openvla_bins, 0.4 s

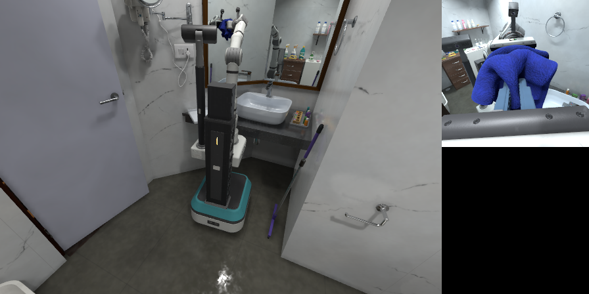R 63 -945 1453, -37 -38 85, 93 -17 33, 12. Base. Camera 1434, 3 -83 -56

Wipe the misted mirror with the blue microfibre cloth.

70 140 110 128 128 128 15 128 128 128
